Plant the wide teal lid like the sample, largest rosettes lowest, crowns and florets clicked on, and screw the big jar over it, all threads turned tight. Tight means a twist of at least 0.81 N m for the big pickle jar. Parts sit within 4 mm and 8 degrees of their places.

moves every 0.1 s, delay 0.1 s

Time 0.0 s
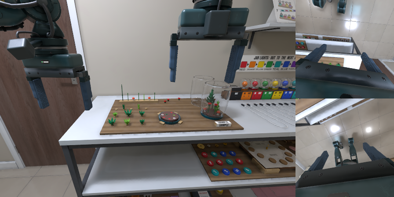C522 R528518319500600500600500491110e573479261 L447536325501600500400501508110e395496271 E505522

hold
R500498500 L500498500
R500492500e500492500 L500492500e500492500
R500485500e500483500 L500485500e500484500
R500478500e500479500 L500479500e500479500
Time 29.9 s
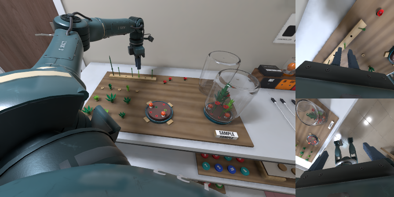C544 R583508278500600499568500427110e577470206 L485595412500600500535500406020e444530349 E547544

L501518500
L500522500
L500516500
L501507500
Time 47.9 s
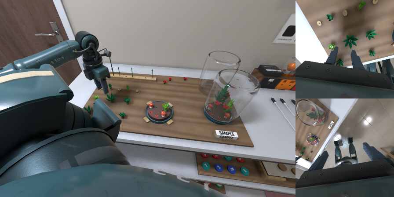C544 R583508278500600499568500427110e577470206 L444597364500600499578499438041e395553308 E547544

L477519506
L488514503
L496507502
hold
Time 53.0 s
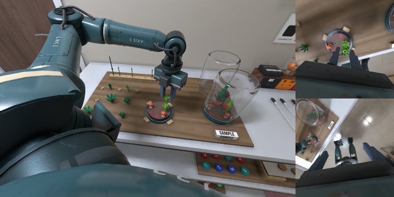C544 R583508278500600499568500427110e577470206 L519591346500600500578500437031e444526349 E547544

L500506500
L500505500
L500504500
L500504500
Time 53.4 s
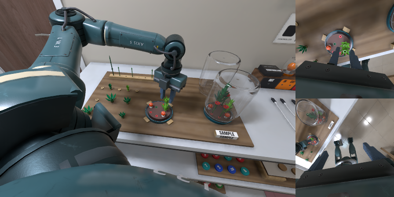C544 R583508278500600499568500427110e577470206 L519594346500600500578500437031e445527349 E547544

L500505500
L500505500
L500504500
L500503500
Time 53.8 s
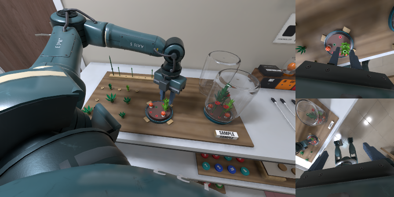C544 R583508278500600499568500427110e577470206 L519596346500600500578500437031e445528349 E547544

hold
hold
hold
L500507499
L500512499
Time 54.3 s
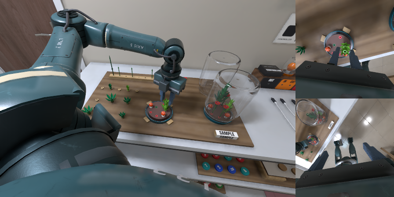C544 R583508278500600499568500427110e577470206 L519596346500600500578500437031e445528349 E547544

L500510500
L501504500500500500510
L501501500500500500509
L500500500
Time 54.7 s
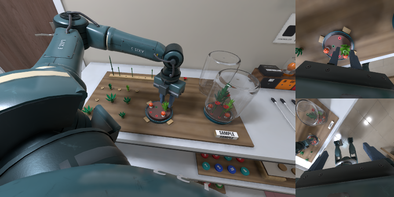C544 R583508278500600499568500427110e577470206 L519600345500600500578500437033e446529350 E547544

hold
L500499500
L500493500
L497486502500500500489
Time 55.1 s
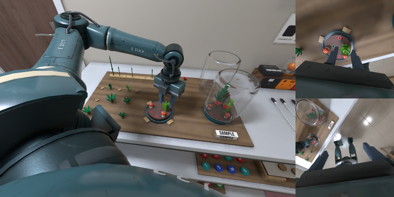C544 R583508278500600499568500427110e577470206 L519600345500600500578500437040e446529350 E547544

L486483511
L474484522
L467490528
L464496530
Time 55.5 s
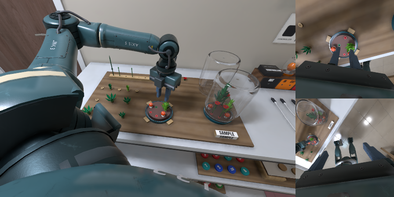C544 R583508278500600500568500427110e577470206 L513593350500600500578500437029e438529348 E547544

L463501531
L463503531
L464505531
L464507531
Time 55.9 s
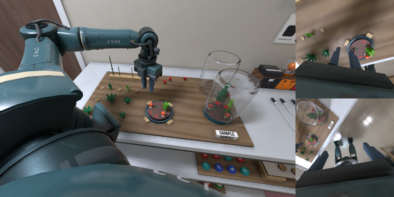C544 R583508278500600499568500427110e577470206 L497593364500600500578500437029e425534342 E547544

L464509530
L465511529
L467513528
L471514525
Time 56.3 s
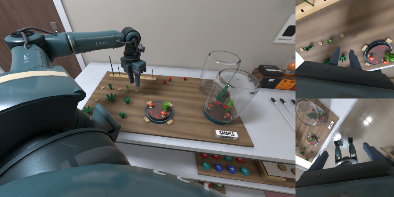C544 R583508278500600500568500427110e577470206 L481597377500600500578500437029e417537337 E547544

L480514517
L490511509
L496506504
hold
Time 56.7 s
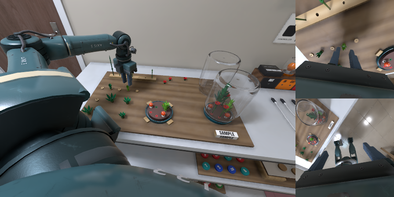C544 R583508278500600499568500427110e577470206 L472603385500600500578500437029e415538336 E547544

L500500500
hold
L500501500
L500505500
L500510501
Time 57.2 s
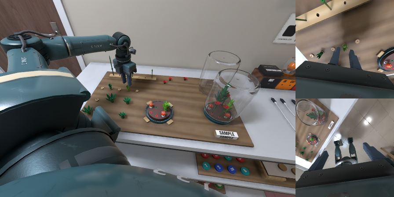C544 R583508278500600499568500427110e577470206 L471603385500600500578500437029e415538336 E547544

L500516501500500499500
L500518500
L501513499
L501506500
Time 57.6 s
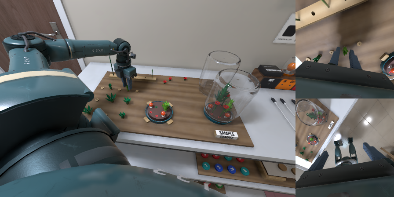C544 R583508278500600499568500427110e577470206 L471610385500600500578500437029e416539336 E547544

L500502500
hold
hold
L500500500500499500496
hold
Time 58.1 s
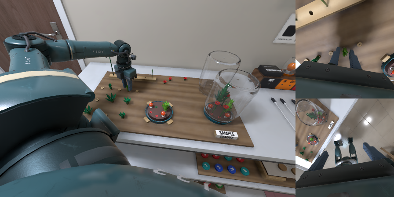C544 R583508278500600499568500427110e577470206 L471611385500600500578500437029e416539336 E547544

L500500500500500500496
L500500500500500500496
L500500500500500500496
L500500500500500500496
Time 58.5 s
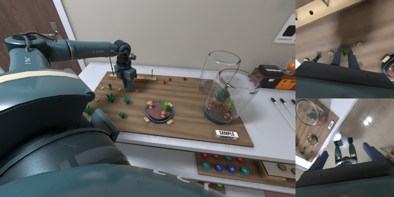C544 R583508278500600499568500427110e577470206 L471611385500600500578500438021e416539336 E547544

L500500500500500500496
hold
L500499500500500500496
L501492500
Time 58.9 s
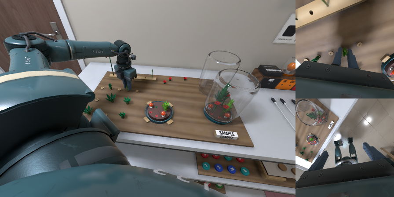C544 R583508278500600499568500427110e577470206 L471611385500600500578500438018e416539336 E547544

L503484498
L513478489
L524476479
L532477473
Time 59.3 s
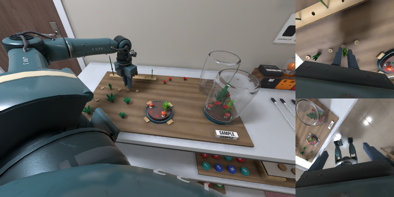C544 R583508278500600499568500427110e577470206 L474605383501600500578500438018e416538336 E547544

Re500500499 L534481471e512491508
L535483470
L535484471
L535487470
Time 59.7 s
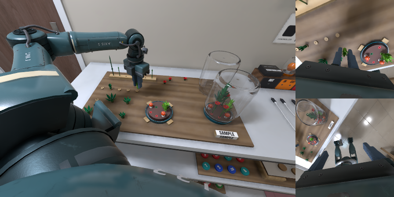C544 R583508278500600499568500427110e577470206 L489596371500600501578500438018e420535339 E547544

L535488470
L536489469
L536490470
L535494471
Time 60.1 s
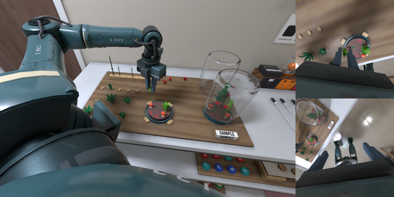C544 R583508278500600499568500427110e577470206 L505590358500600500578500438018e430531344 E547544

L532497474e532486509
L523502481e525490506
L513505489500500500500
L505505495
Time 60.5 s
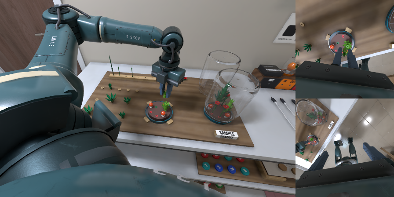C544 R583508278500600499568500427110e577470206 L518589347500600500578500438018e443525348 E547544

hold
hold
hold
hold
L500502500
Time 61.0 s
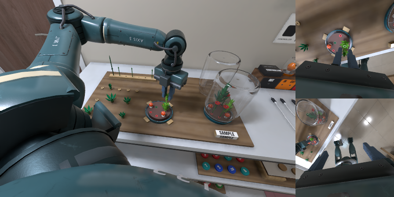C544 R583508278500600499568500427110e577470206 L519590345500600500578500438018e444525349 E547544

L501504500
L501505500
L500505500
L500506500
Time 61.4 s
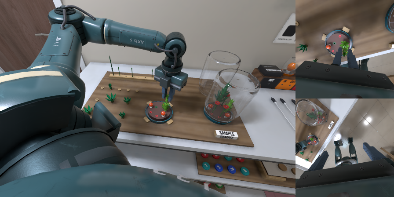C544 R583508278500600499568500427110e577470206 L520592345500600500578500438018e445526349 E547544

L500506500
L500505500
L500505500
L500505500
